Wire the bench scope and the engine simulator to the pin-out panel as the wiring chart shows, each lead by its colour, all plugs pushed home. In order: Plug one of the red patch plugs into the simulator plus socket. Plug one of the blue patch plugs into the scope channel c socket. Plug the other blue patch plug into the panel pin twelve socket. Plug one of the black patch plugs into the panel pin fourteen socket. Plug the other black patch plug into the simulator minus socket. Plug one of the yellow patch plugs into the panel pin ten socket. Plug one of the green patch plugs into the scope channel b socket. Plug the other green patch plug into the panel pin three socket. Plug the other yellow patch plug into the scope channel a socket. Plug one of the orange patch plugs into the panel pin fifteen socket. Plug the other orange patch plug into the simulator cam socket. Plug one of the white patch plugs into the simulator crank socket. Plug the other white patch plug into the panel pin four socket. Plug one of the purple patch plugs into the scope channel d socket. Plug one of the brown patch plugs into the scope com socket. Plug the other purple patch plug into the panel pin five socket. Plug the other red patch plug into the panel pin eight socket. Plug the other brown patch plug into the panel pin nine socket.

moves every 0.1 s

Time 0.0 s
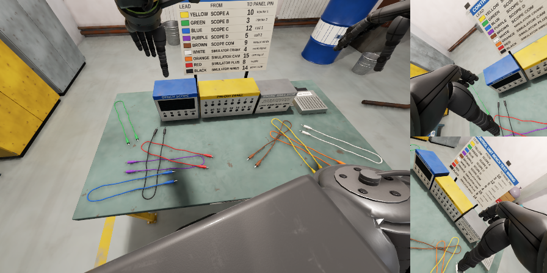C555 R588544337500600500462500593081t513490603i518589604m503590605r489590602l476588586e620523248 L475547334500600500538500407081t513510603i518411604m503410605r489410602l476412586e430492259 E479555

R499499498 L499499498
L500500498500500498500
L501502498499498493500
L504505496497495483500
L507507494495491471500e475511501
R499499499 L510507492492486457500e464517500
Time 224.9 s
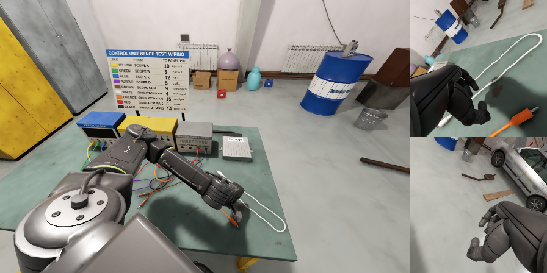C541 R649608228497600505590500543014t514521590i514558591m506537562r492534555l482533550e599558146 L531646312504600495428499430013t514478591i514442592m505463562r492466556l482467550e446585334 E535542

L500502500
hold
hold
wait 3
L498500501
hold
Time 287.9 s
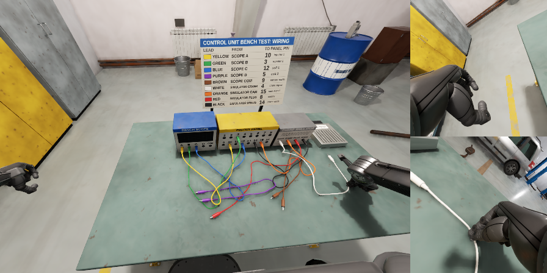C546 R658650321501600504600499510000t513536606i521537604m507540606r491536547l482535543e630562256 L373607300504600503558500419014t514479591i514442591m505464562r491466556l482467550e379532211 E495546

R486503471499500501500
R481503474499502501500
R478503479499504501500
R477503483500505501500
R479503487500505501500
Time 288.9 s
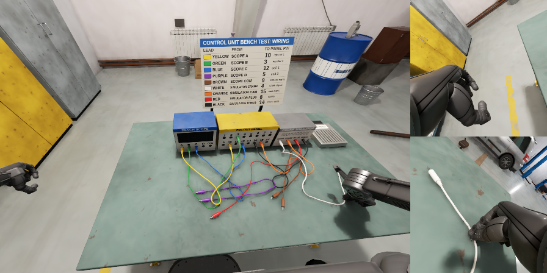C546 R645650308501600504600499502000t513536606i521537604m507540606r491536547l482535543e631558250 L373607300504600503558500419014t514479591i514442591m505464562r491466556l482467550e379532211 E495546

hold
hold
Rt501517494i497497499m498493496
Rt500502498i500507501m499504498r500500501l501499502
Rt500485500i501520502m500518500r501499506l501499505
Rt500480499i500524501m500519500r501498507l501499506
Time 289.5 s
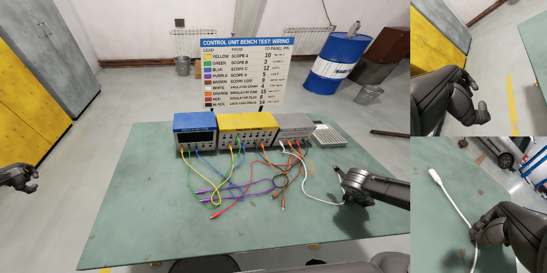C546 R645651308501600503600499501004t513531605i520544605m506550606r492535551l482533546e631558250 L373607300504600503558500419014t514479591i514442591m505464562r491466556l482467550e379532211 E495546

Rt501476499i500524500m499519500
Rt500487499i499522499l500500503
Rt500495500i499517499r500500502
Ri499512499m500501500
Rt500501500
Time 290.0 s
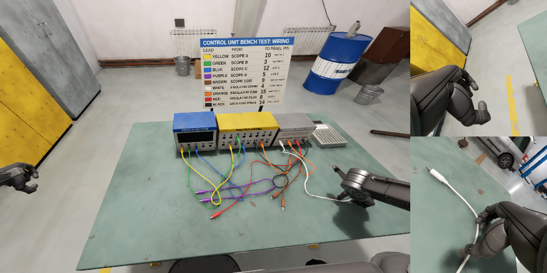C546 R645651308501600503600499501041t513513605i519570604m505564605r492534555l482533550e631558250 L373607300504600503558500419014t514479591i514442591m505464562r491466556l482467550e379532211 E495546

Rt500502500i500503500
Rt500504500i501503501
Rt500510499i501496502m500497500r499500499l500500499
Rt501515497i501492501m500494498r500500497l500500498
Rt501515496i500490500m499493498
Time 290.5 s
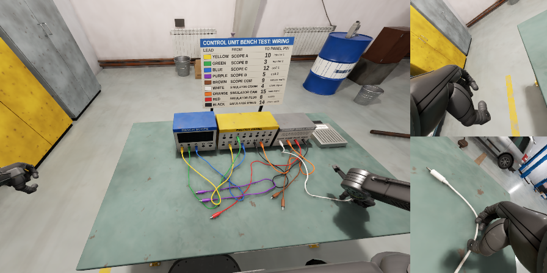C546 R645651308501600503600499501027t514525603i520569605m505559604r492534554l482533549e631558250 L373607300504600503558500419014t514479591i514442591m505464562r491466556l482467550e379532211 E495546

R502501500t500508498l501500498
R504500500t499488502i500495500m500505501r500500502l500500501
R505496500i500496500r500500502
R504490500
R502480500501500501500m500502501
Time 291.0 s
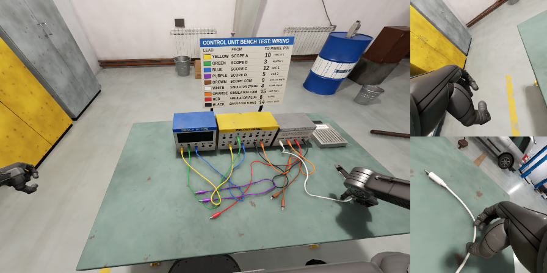C546 R646649308501600503600499501034t513516604i519562605m505563605r492534555l482533550e631557249 L373607300504600503558500419014t514479591i514442591m505464562r491466556l482467550e379532210 E495546

R500470499i500501500l500499501e502491482
R500470499e502493483
R500481499
hold
hold
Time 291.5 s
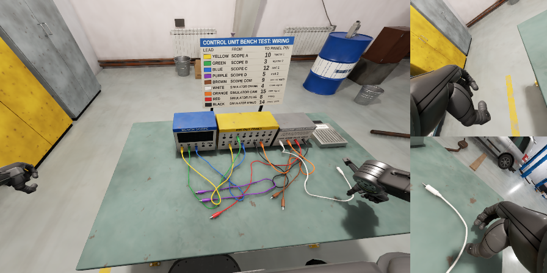C546 R646640308500600504600500501036t513515604i520563605m505563605r492534555l482532550e631554243 L373607300504600503558500419014t514479591i514442591m505464562r491466556l482467550e379532211 E495546

hold
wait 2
Rt500497501i500504501m500497498
Rt500489502i498512502m499485490
Rt500481500i497520500m499475473
Rt500480499i495518499m500479465
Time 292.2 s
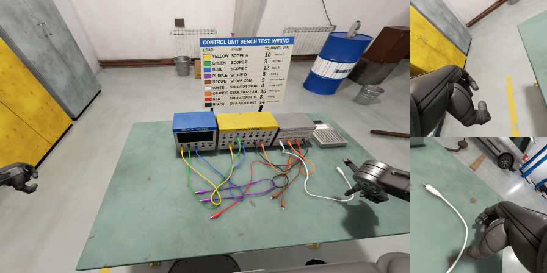C546 R646640308500600504600500501044t513505606i518575607m504548594r492534555l482532550e631554243 L373607300504600503558500419014t514479591i514442591m505464562r491466556l482467550e379532210 E495546

Rt500485497i495511498m501488472
Rt500491498i496507498m501497486
Rm501498494
Rm500500496
R501499500t500507501i500498500
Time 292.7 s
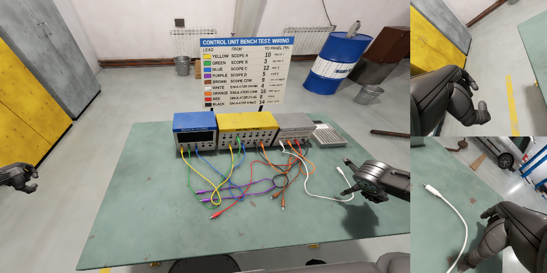C546 R646640308500600504600500501061t512489603i513589604m505536564r492534555l482532550e631554243 L373607300504600503558500419014t514479591i514442591m505464562r491466556l482467550e379532210 E495546

R510495507t500511499i500492501
R521492516501499500500t500514493i500488495
R535492528t500513487i500486488
R544495536502498500500t500510488i500488487
R549501542t501511493i501490492
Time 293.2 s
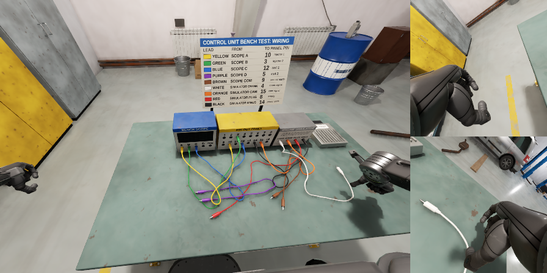C546 R657638317499600505600501502033t513508593i513570594m505536563r492534555l482532550e631556248 L373607300504600503558500419014t514479591i514442591m505464562r491466556l482467550e379532211 E495546

R547508542502498499500t501510497i501490497
R536516536i501490499
R523520526502499499500t500503500i500495500
R511515515502499499500i501496500
Ri500498500
